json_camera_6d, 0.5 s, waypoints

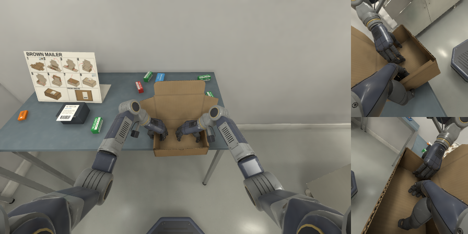R 65 118 781, -1 64 77, -99 -12 8, 77, tips 15 -1 124, 21 91 125, 5 90 124, -12 92 122, -28 94 107. L -96 112 781, -10 64 76, -99 -2 -12, 18, tips 15 -34 122, 21 -66 124, 4 -68 123, -12 -69 120, -27 -70 109. Base. Head 0 50. Camera 690, 0 -64 -77
{"right": {"position": [0.065, 0.118, 0.781], "rotation": [-0.143, 0.764, -0.630, -0.990, -0.116, 0.083], "gripper": 0.077, "thumb": [0.015, -0.001, 0.124], "index": [0.021, 0.091, 0.125], "middle": [0.005, 0.090, 0.124], "ring": [-0.012, 0.092, 0.122], "little": [-0.028, 0.094, 0.107]}, "left": {"position": [-0.096, 0.112, 0.781], "rotation": [0.059, 0.765, -0.641, -0.993, -0.021, -0.116], "gripper": 0.018, "thumb": [0.015, -0.034, 0.122], "index": [0.021, -0.066, 0.124], "middle": [0.004, -0.068, 0.123], "ring": [-0.012, -0.069, 0.120], "little": [-0.027, -0.070, 0.109]}, "base": [0.000, 0.000, 0.000], "head": [0.001, 0.872]}

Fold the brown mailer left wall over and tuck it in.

{"right": {"position": [0.066, 0.128, 0.791], "rotation": [-0.143, 0.758, -0.636, -0.990, -0.115, 0.086], "gripper": 0.073, "thumb": [0.015, 0.003, 0.125], "index": [0.021, 0.091, 0.125], "middle": [0.004, 0.092, 0.125], "ring": [-0.012, 0.092, 0.121], "little": [-0.028, 0.094, 0.108]}, "left": {"position": [-0.093, 0.111, 0.782], "rotation": [0.057, 0.765, -0.642, -0.993, -0.021, -0.113], "gripper": 0.000, "thumb": [0.018, -0.063, 0.110], "index": [0.020, -0.050, 0.120], "middle": [0.004, -0.060, 0.122], "ring": [-0.012, -0.065, 0.121], "little": [-0.027, -0.065, 0.109]}, "base": [0.000, 0.000, -0.001], "head": [0.001, 0.872]}
